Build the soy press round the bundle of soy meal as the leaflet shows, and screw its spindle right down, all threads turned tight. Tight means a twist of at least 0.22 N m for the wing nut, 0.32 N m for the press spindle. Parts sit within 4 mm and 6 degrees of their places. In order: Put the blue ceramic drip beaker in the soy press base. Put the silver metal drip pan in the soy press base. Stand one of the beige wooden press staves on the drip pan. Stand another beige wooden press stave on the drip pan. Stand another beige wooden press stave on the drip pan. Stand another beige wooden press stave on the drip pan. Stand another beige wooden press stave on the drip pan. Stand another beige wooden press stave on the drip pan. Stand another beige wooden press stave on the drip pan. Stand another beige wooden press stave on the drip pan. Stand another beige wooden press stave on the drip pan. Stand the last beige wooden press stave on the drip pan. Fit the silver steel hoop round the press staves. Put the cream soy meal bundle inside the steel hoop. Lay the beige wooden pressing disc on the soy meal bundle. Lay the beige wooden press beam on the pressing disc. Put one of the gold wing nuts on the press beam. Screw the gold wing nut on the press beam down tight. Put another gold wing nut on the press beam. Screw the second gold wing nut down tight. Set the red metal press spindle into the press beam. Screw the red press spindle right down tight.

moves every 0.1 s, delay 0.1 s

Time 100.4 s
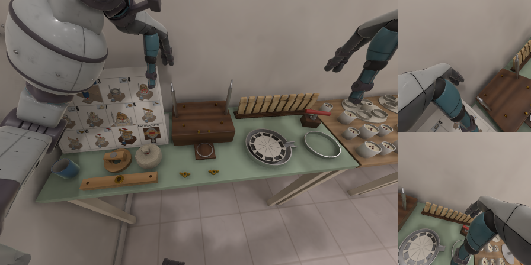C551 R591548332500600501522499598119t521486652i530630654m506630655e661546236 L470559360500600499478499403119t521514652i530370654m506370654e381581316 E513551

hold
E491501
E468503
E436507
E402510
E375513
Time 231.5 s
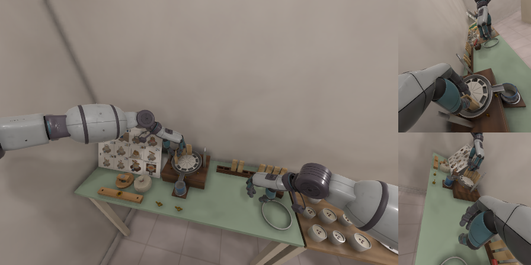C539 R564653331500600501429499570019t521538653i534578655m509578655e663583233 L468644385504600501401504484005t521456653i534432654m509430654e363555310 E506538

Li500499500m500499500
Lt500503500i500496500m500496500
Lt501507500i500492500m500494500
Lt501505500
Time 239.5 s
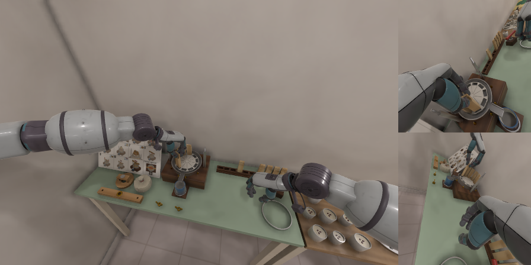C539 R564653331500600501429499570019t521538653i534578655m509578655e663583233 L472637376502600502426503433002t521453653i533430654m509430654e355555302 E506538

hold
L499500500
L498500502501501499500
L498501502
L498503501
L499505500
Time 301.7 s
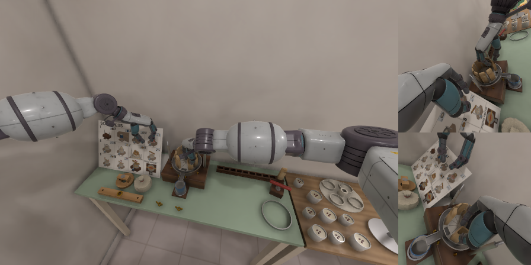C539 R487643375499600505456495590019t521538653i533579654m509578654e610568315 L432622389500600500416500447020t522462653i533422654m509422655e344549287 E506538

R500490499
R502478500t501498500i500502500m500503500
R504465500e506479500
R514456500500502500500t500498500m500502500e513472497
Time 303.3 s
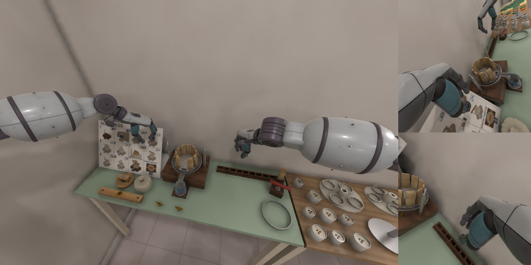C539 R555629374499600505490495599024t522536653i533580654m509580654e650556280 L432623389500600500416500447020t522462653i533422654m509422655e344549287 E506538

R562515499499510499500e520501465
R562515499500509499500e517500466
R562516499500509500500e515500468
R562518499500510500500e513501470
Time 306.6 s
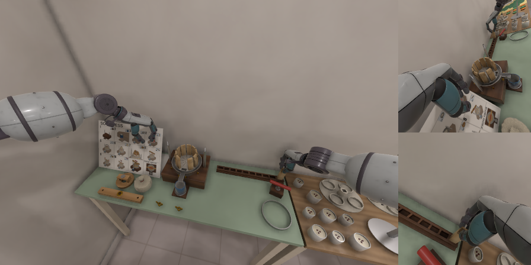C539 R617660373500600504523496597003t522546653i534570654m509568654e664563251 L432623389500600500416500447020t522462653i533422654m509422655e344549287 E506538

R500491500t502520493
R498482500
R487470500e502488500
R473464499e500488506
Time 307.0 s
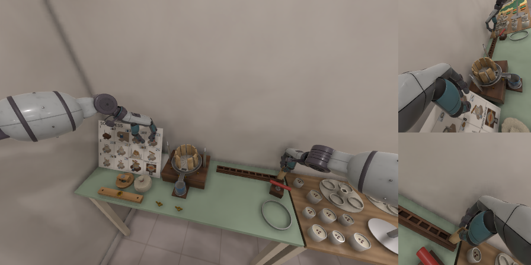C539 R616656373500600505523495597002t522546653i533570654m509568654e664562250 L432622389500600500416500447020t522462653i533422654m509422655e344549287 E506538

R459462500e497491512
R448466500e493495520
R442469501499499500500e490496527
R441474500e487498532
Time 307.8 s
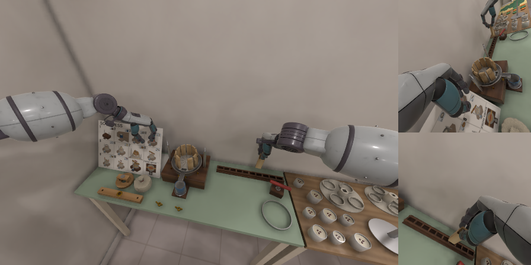C539 R576630372500600504522496597002t522546653i533570654m509568654e657557268 L432622389500600500416500447020t522462653i533422654m509422655e344549287 E506538

R439476499e473495543
R440476500500499500500e470494543
R440476500e466494543
R440474500e463492543
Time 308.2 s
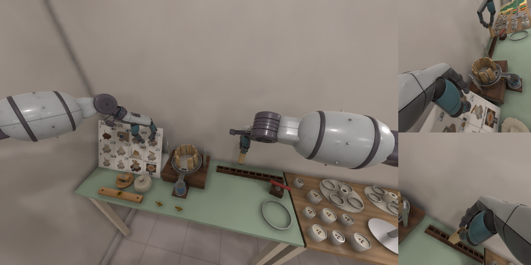C539 R553621372500600504522496597002t522546653i533570654m509568654e645555286 L432622389500600500416500447020t522462653i533422654m509422655e344549287 E506538

R440475499e459491542
R440476499e456491541
R440473500e454489539
R440477500e451490537
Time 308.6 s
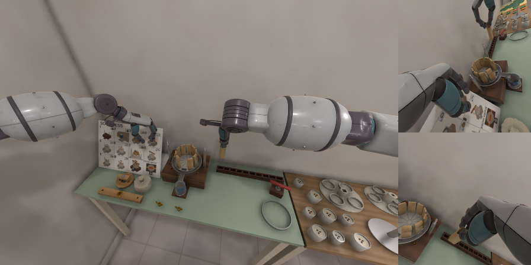C539 R525609372500600505522495598002t522546653i533570654m509568654e629551304 L432622389500600500416500446020t522462653i533422654m509422655e344549287 E506538

R439478500500499500500e449490534
R438480500e446490531
R438493499e444497529
R441508499e446505525
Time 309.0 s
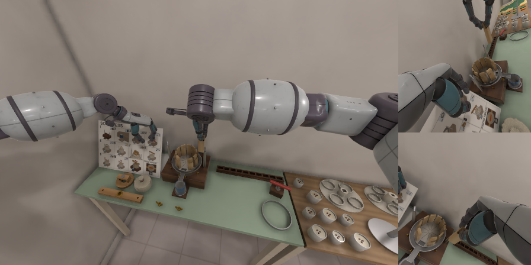C539 R499600372500600504521496598002t522546653i533570654m509568654e607547319 L432622389500600500416500447020t522462653i533422654m509422655e344549287 E506538

R455531499e458517517
R471546500e473525508
R488551501t501520493i499491497e487528502
R498547502e496526499
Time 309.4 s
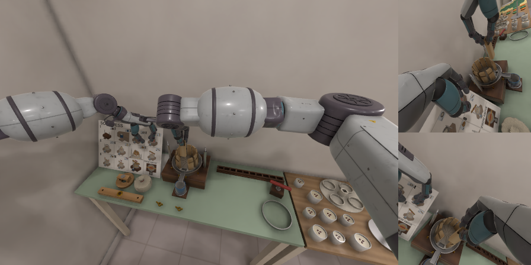C539 R481607371501600504521496598002t522546653i533570654m509568654e589553327 L432622389500600500416500446020t522462653i533422654m509422655e344549287 E506538

R502544502e501525497
R502541502e501522496
R501533502e501517497
R501526502
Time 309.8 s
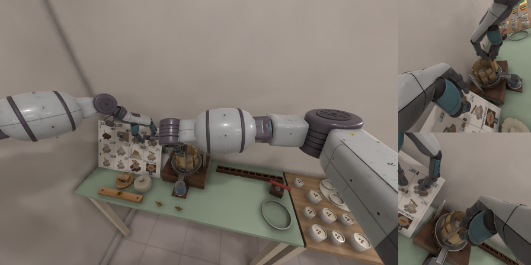C539 R478629372500600504521496598002t522546653i534570654m509568654e586563326 L432622389500600500416500447020t522462653i533422654m509422655e344549287 E506538

R501515501
hold
hold
hold
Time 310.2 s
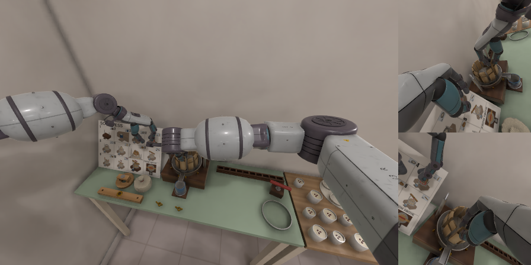C539 R479636373500600504521496598002t522546653i534570654m509568654e587567325 L432622389500600500416500446020t522462653i533422654m509422655e344549287 E506538

hold
hold
hold
R500500502500498500500
R500500504500494499500
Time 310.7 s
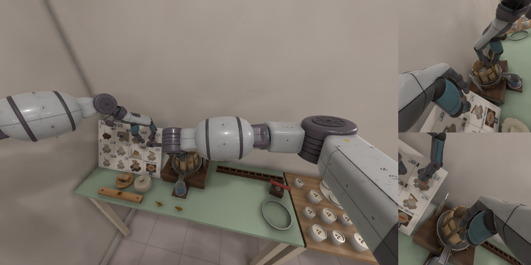C539 R479636373500600504521496598002t522546653i534570654m509568654e587567325 L432622389500600500416500447020t522462653i533422654m509422655e344549287 E506538

R500501504499494499500
R500503502
R500505501500499500500
R500506500
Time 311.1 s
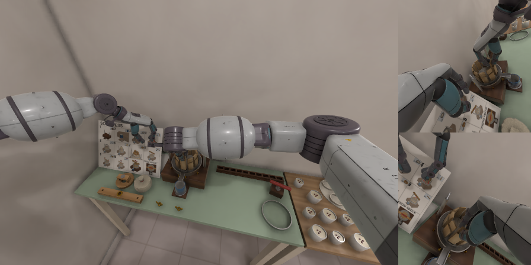C539 R479636374501600503514496599002t522546653i534570654m509568654e588566325 L432622389500600500416500447020t522462653i533422654m509422655e344549287 E506538

R500505500
R500505500
R500506500
R500506500
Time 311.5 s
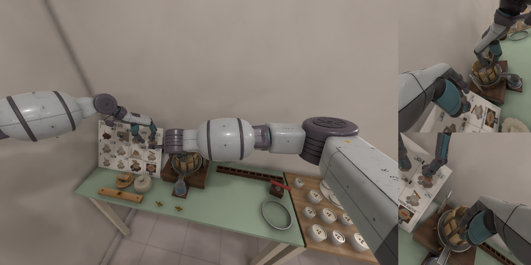C539 R479639374501600504514496599002t522546653i534570654m509568654e588568325 L432622389500600500416500447020t522462653i533422654m509422655e344549287 E506538

R500506500e499500500
R500505500
R500505500
R500507499
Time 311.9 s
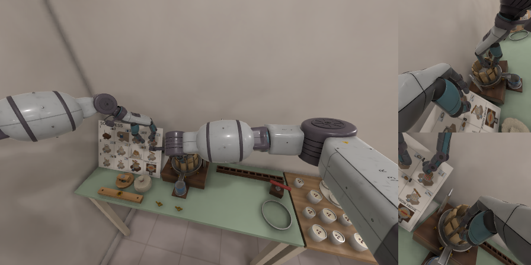C539 R479641374501600504514496599002t522546653i534570654m509568654e587568325 L432622389500600500416500447020t522462653i533422654m509422655e344549287 E506538

R500505499
hold
R500503500
hold
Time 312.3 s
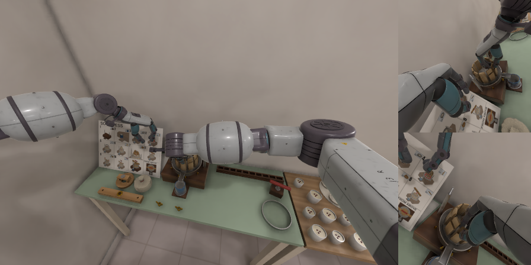C539 R479642374501600504514496599002t522546653i534570654m509568654e587569325 L432622389500600500416500447020t522462653i533422654m509422655e344549288 E506538

R500500500
hold
hold
hold
L500500500
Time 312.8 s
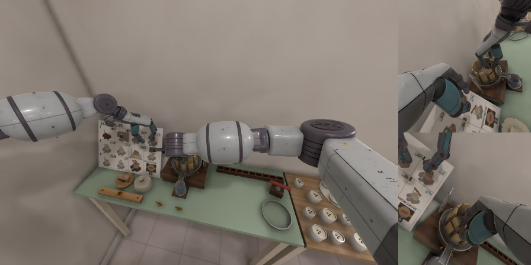C539 R479642374501600504514496599002t522546653i534570654m509568654e587569325 L432622389500600500416500447020t522462653i533422654m509422655e344549287 E506538

hold
Rt500515495i499493498m499493497
Rt500505498i500498499m500498499
Rt500499500i500501500m500501500
R500501500
Ri500501500m500501500
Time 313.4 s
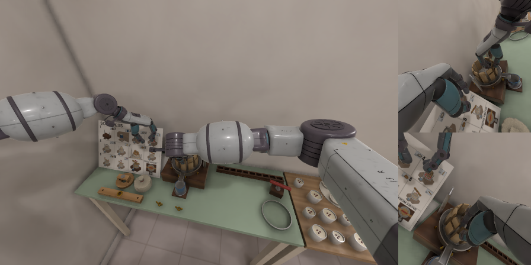C539 R479642374501600504514496599004t522545653i534570654m509569655e587569325 L432622389500600500416500447020t522462653i533422654m509422655e344549287 E506538

Rt500499500i500501500
Rt500497500i500503500m500503500
Rt500493500i500507500m500509500
Ri500506500m500507500
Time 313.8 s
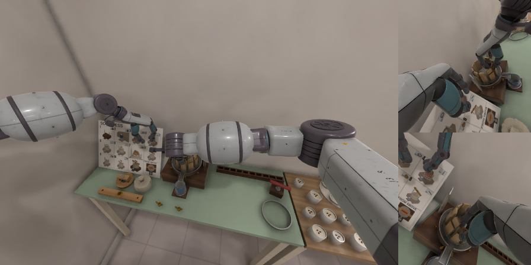C539 R479642374501600504514496599008t522543653i534572654m510571655e587569325 L432622389500600500416500447020t522462653i533422654m509422655e344549287 E506538

Rt500497500i500503500
R500499500
R500493500
R500486500
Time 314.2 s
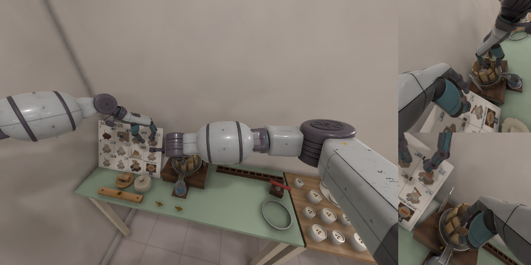C539 R479642374501600504514496599019t522538653i534578654m510578655e587569325 L432622389500600500416500447020t522462653i533422654m509422655e344549287 E506538

R500482501
R500484500
R500490500
hold
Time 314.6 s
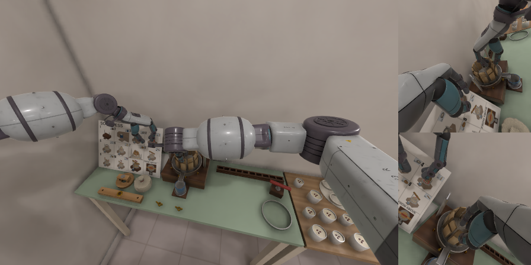C539 R479636374501600504514496599019t522538653i534578654m510578655e588567325 L432622389500600500416500447020t522462653i533422654m509422655e344549287 E506538

hold
hold
Ri500501500
Rt499491502i501513501m500505500
Rt499468503i500542498m500524501
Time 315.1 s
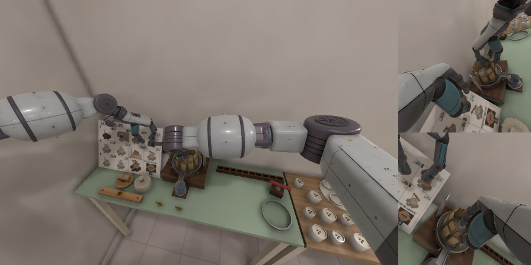C539 R479635374501600504514496599019t522538653i534578654m510578655e588566325 L432622389500600500416500447020t522462653i533422654m509422655e344549287 E506538

Rt499438492i500563487m498557492
Rt499434481i496563477m497569481
Rt499452477i495539480m496555476
Rt500475482i496520487
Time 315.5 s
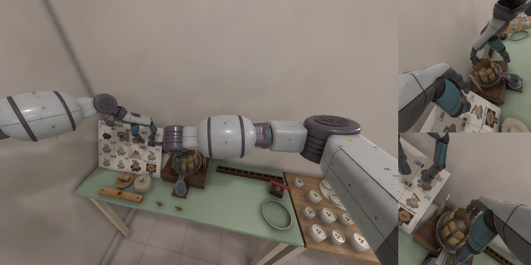C539 R479635374501600504514496599119t521481649i534640644m508632649e588566325 L432622389500600500416500447020t522462653i533422654m509422655e344549287 E506538

Rt501490490
Rt501496495i500503497m500503498
hold
R500494500
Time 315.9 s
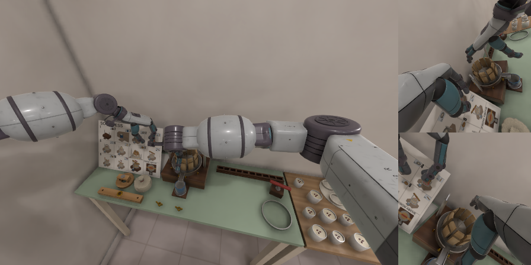C539 R479635374501600504514496599119t521456631i530660631m506660631e588566325 L432622389500600500416500447020t522462653i533422654m509422655e344549287 E506538

R500485500e500489502
R500473500e501482502
R500463500e501478502
R503457499e505477501
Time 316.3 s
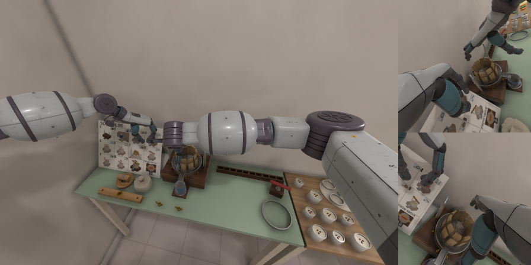C539 R479631374501600504514496599119t521455630i530660630m506660631e588562325 L432622389500600500416500447020t522462653i533422654m509422655e344549287 E506538

R508457497e510477499
R522472491499498500500t500504503i500496504m500496504e525484493
R541493483499496500500t500507507i500493507m500493507e545494482
R554513477499494500500t500510510i500490510m500490509e557505474
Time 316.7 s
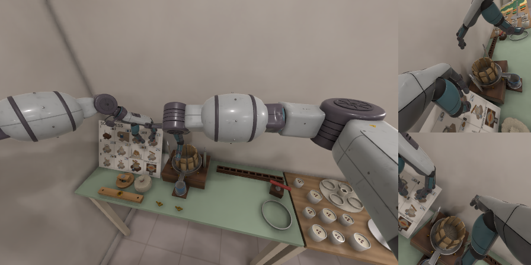C539 R481614373501600504514496599119t521455630i530660630m506660632e594553325 L432623389500600500415500447020t522462653i533422654m509422655e344549287 E506538

R557520476499494500500t500511509i500489510m500489509e559508469
R555525475499495500500i500495504m500495504e556510465
R552526476499495500500t500502501i500495504m500495504e554509461
R551526477499495500500i500497502e552508458
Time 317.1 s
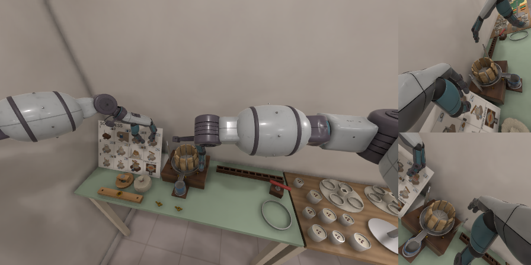C539 R503619363501600503505496600119t521467640i530648642m506648642e618556312 L432623389500600500416500447020t522462653i533422654m509422655e344549287 E506538

R552528476498495500500e550509455
R553528476499495500500t500501500m500499501e549508451
R554526477499495500500t501503502e546505448
R553527477499495500500t501501501i500498501m500499501e543503445
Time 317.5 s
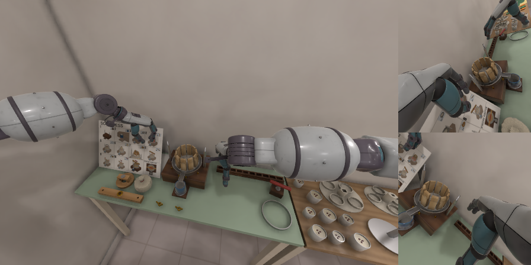C539 R528632352500600503497497600119t520469641i530645644m506645645e639560293 L432623389500600500416500446020t522462653i533422654m509422655e344549287 E506538

R552527477499495501500t500504502i500496502m500498501e539502443
R552527477499495500500t500501500i500499500m500499500e536500441
R553528476499495500500t500501500i500502499m500501499e531499440
R553526477499495500500e527496440
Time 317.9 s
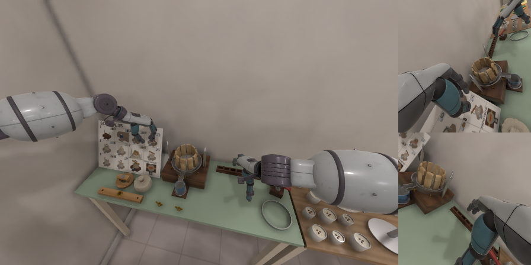C539 R550643342500600502489498599119t521472643i530642645m506644646e656561269 L432623389500600500416500447020t522462653i533422654m509422655e344549287 E506538

R553527476499496501500m500501500e523495441
R552529477499496501500e519495444
R551530477499495500500e514494448
R547532479500495500500e510495456
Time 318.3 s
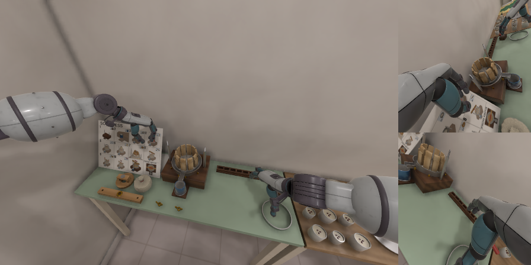C539 R572655332500600501482499598119t521472643i530645644m506645645e666559244 L432622389500600500416500447020t522462653i533422654m509422655e344549287 E506538

R543536481500496500500
R532535485499497500500
R519525493
R508516497
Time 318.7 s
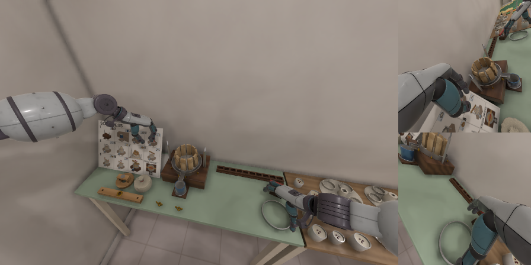C539 R590669324500600501475499597119t521472643i530645644m506645645e669558229 L432622389500600500416500446020t522462653i533422654m509422655e344549287 E506538

hold
hold
hold
hold
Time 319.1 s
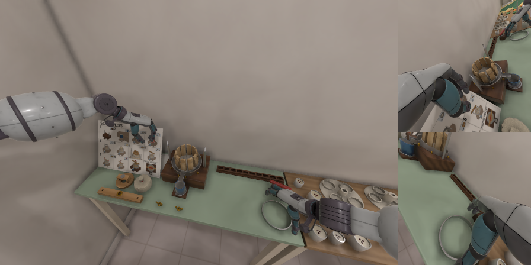C539 R592673323500600501475500597119t521472643i530645644m506645645e669559228 L432622389500600500416500447020t522462653i533422654m509422655e344549287 E506538

hold
R500501500
R499505501
R499509501
R499515501500499501500
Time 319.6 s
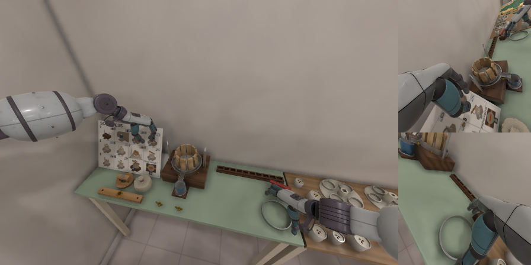C539 R592673323500600500475500597119t521472643i530645644m506645645e669559229 L432622389500600500416500447020t522462653i533422654m509422655e344549287 E506538

R500518501t500501501i500498501m500498501
R501516500t500504504i500495504m500495504
R500512500
R500506500t500504502i500495503m500495503
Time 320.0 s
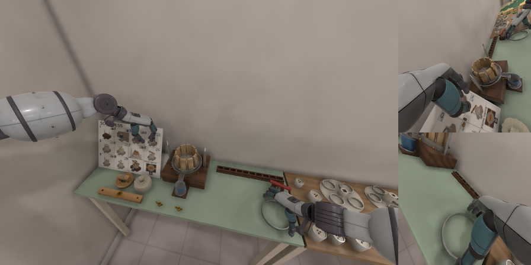C539 R592680324499600500474500597119t521473644i530643645m506643647e668562232 L432622389500600500416500447020t522462653i533422654m509422655e344549287 E506538

Rt500503501i500494504m500494503
Ri500494503m500494503
Rt500501501i500494503m500495503
Rt500503502i500494503m500496503
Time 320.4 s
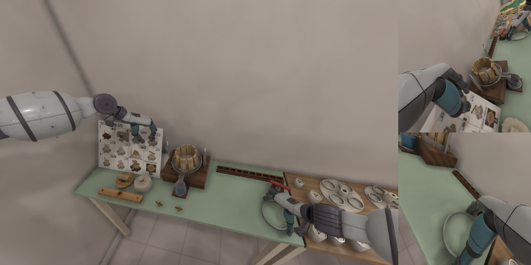C539 R592682324499600500475499597119t521477647i530636650m506636651e668563232 L432622389500600500416500447020t522462653i533422654m509422655e344549287 E506538

Rt500504502i500499501m500495502
Rt500505503i500501499m500495501
Rt501505503m500495501
Rt501505503m500501500
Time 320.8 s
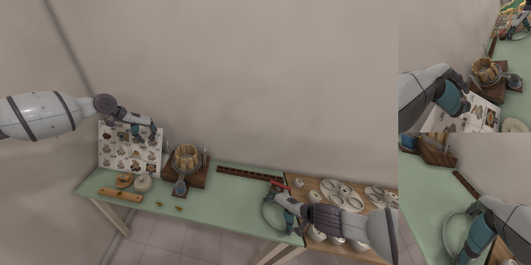C539 R592682324499600501475499597119t521481649i530633652m506631654e668563232 L432622389500600500416500446020t522462653i533422654m509422655e344549287 E506538

Rt500504500i500497501m500499500
Rt500510502i500492503m500497500
Rt500516503i500488504m500493501
Rt500517503m500493501
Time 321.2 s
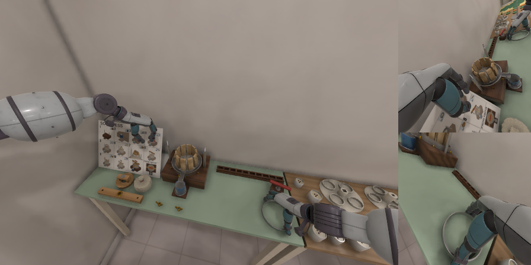C539 R592682324499600500475500597119t521482650i530632652m506631654e668563232 L432622389500600500416500447020t522462653i533422654m509422655e344549287 E506538

Rt499517504i500488504m500491502
Rt499517504
hold
R500495500i499489503
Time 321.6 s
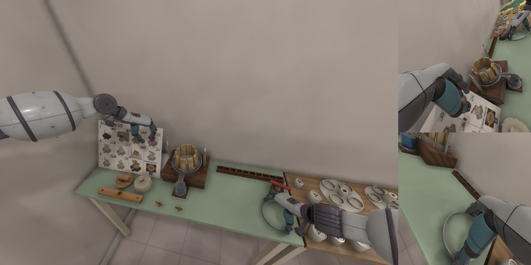C539 R592682324499600501475499597119t521484651i530631653m506630654e668563232 L432622389500600500416500447020t522462653i533422654m509422655e344549287 E506538

R500489500
R500485501
R500485500
R499490500
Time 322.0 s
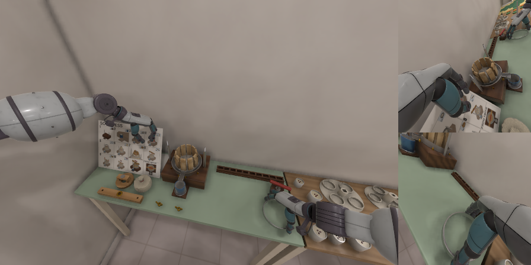C539 R592678324499600501475499597119t521484651i530631653m506630655e669561230 L432622389500600500416500447020t522462653i533422654m509422655e344549287 E506538

hold
hold
hold
hold
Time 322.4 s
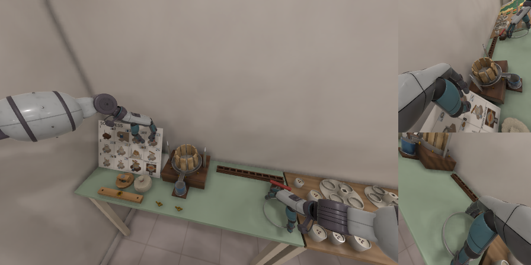C539 R592676324499600500475499597119t521484651i530631653m506630655e669560230 L432622389500600500416500446020t522462653i533422654m509422655e344549287 E506538

hold
R498491501
R493481504e500492502
R481469512500499500500
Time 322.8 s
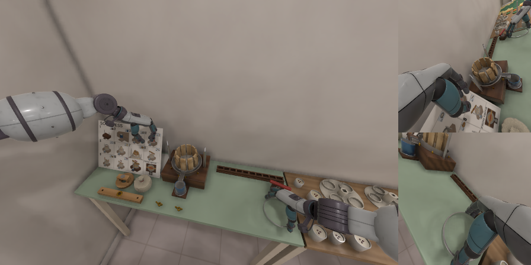C539 R591673324499600501475499597119t521484651i530631653m506630655e669560229 L432622389500600500416500447020t522462653i533422654m509422655e344549287 E506538

R468462519500497500500
R459462522500496500500
R454463526500496500500
R453465528500496500500e488496547
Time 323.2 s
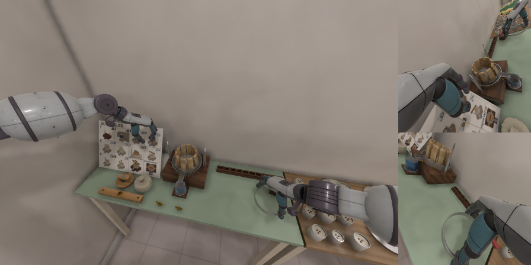C539 R580661331499600501471499596119t521484651i530631653m506630655e668558237 L432623389500600500416500447020t522462653i533422654m509422655e344549288 E506538

R452467528500496501500e486494550
R452468528500496501500e483494550
R451468528500496500500e480494550
R451467528501496500500e477491550
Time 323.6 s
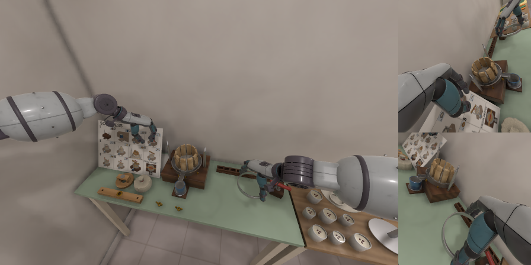C539 R557645344498600500465499594119t521484651i530631653m506630655e662556257 L432622389500600500416500447020t522462653i533422654m509422655e344549287 E506538

R451468528501496501500e475489549
R452469528500496501500e473489547
R452467529501495501500e470487545
R452467528501495500500e468485544
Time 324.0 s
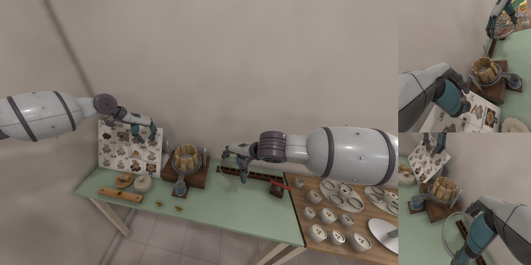C539 R536631356498600501460499592119t521484651i530631653m506630655e651552278 L432622389500600500416500447020t522462653i533422654m509422655e344549287 E506538

R452469527500496500500e465485543
R451468527500496501500e464484540
R451467528501496501500e463484537
R452469528501496501500e461485535
